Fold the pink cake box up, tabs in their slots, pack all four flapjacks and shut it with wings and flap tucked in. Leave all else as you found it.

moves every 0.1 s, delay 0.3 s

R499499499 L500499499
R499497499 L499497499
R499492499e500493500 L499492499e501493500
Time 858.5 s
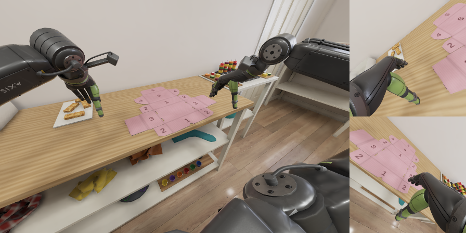C538 R550560357499600501445499584096t515488623i521606624m504606625r487607622l472604602e612527281 L427557342499600501555501417096t515512623i521394624m504394625r487393622l472396602e402530257 E466537

R500484499e500485500 L500485499e500485500
R500477499e501480500 L500478499e501479501
R499473499e500478500 L499474499e502476501
R499474499e500479500 L499474499e502477500
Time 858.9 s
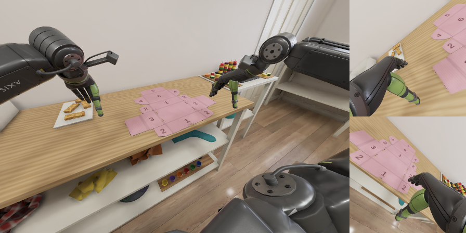C538 R550559357499600500445499584096t515488623i521606624m504606625r487607622l472604602e612526281 L427557342499600501555501417096t515512623i521394624m504394625r487393622l472396602e402530257 E466537

R500477499e500480500 L500477498e501479501
R500477499e500480500 L500477498e501479501
R500478499e500480500 L500478499e501479501
R499479499e500480500 L499479499e501479501
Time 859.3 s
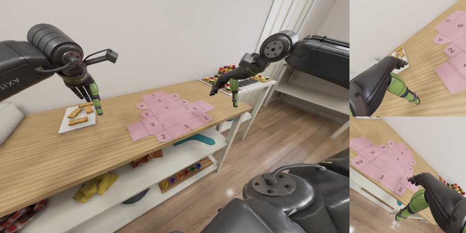C538 R550558357499600500445499583096t515488623i521606624m504606625r487607622l472604602e612526281 L427556342499600500555501417096t515512623i521394624m504394625r487393622l472396602e402529257 E466537

R499480499e500481500 L499480499e500480500
R499479498e500481500 L499480498e500480500
R500479498e500481500 L500479498e501480501
R500479498e500481500 L500479498e501480501
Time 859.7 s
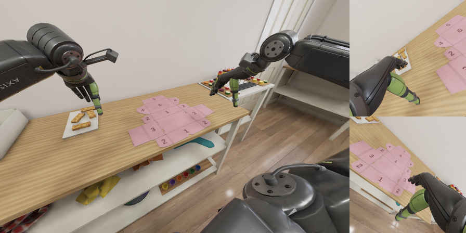C538 R550558357499600500445499584096t515488623i521606624m504606625r487607622l472604602e612526281 L427556342499600500555501417096t515512623i521394624m504394625r487393622l472396602e402529257 E466537

R500482499e501481500 L500482499e500482501
R499487499e501483499 L500488499e499485501
hold
L499499498
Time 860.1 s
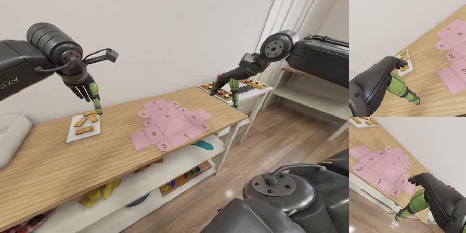C538 R550558357499600500445499584096t515488623i521606624m504606625r487607622l472604602e612526281 L427556342499600500555501417096t515512623i521394624m504394625r487393622l472396602e402530257 E466537

hold
hold
hold
hold
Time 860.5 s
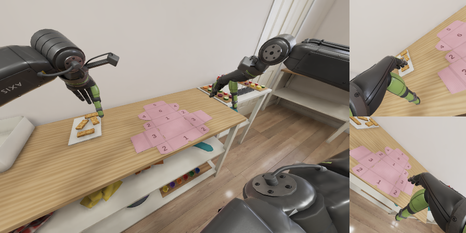C538 R549560357499600500445499584096t515488623i521606624m504606625r487607622l472604602e612526280 L427558342499600500555501417096t515512623i521394624m504394625r487393622l472396602e402530257 E466537

B501495500
B502488500
B503479499
B504472498
B505464498
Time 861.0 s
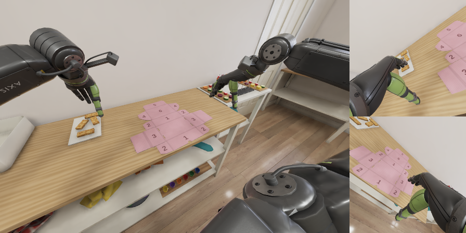C538 R550559357499600501445499584096t515488623i521606624m504606625r487607622l472604602e614527282 L427557342500600501555501417096t515512623i521394624m504394625r487393622l472396602e403530258 E466537

B506458499
B507453499
B508449498
B508445497
